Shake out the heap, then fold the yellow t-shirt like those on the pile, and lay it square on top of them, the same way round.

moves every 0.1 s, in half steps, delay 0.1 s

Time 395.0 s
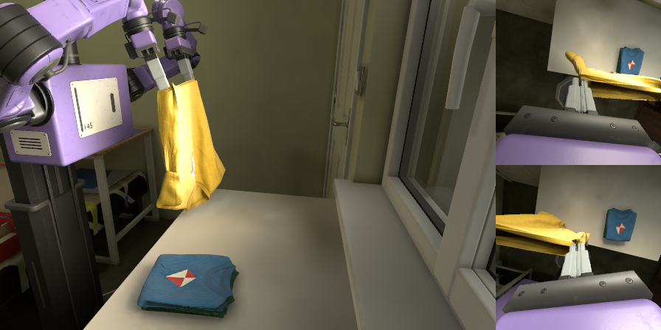C519 R450515448532595505521499402003e418493368 L457516498529595485482490402003e440496584

hold
hold
hold
hold
hold
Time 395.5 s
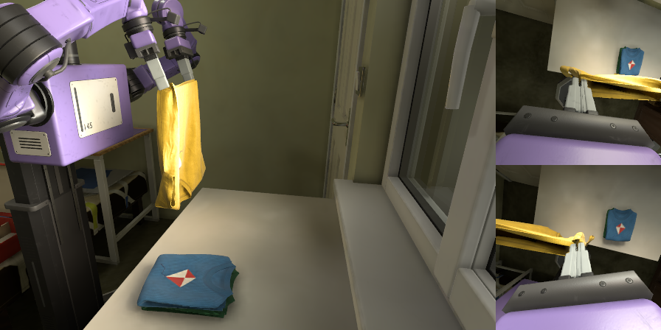C519 R450515448532595505521499402003e418493368 L457516498529595485482490402003e440496584

hold
hold
hold
hold
hold
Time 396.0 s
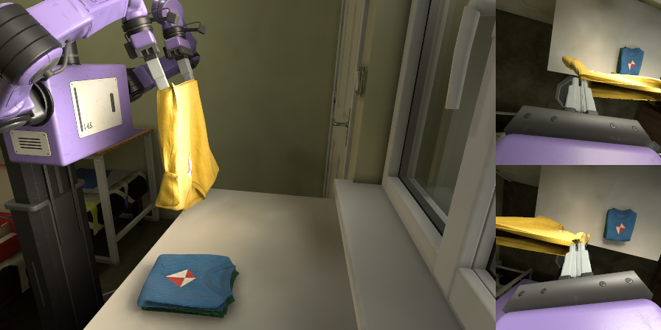C519 R450515448532595505521499402003e418493368 L457516498529595485482490402003e440496584

hold
hold
hold
hold
hold
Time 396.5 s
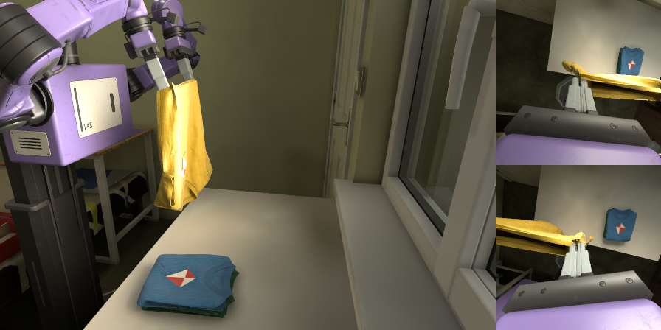C519 R450515448532595505521499402003e418493368 L457516498529595485482490402003e440496584

hold
hold
hold
hold
hold
